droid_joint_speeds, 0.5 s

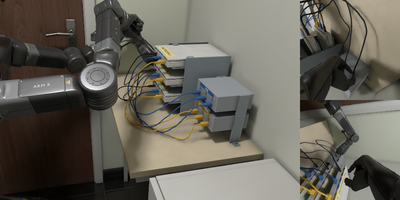R joints 104 7 -61 86 56 -67 -24, 603 119 296, 76 1 -65, 5 100 8, 8, tips 15 30 124, 16 64 125, 7 43 74, -10 40 66, -21 39 60. L joints 76 27 -9 52 49 -78 -125, 762 392 103, 80 27 -54, -2 90 43, 6, tips 17 -31 124, 16 -61 125, 6 -45 63, -10 -43 56, -22 -42 51. Torso joints 164. Base. Camera 330 -893 576, 27 85 -46, 96 -28 4

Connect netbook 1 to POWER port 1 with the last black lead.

[0.00, 0.00, 0.00, 0.00, 0.00, 0.00, 0.00, 0.91, 0.000, 0.000, 0.000, 0.000, 0.000, 0.000, 0.000, 0.000, 0.000, 0.000, 0.000, 0.000, 0.000, 0.000, 0.000, -0.02, 0.11, 0.04, 0.41, 0.05, -0.31, 0.24, 0.92, -0.004, 0.001, 0.002, 0.000, -0.004, 0.000, 0.000, 0.006, 0.018, 0.001, 0.002, 0.012, 0.000, 0.005, 0.015, 0.000, 0.000, 0.000, 0.000]
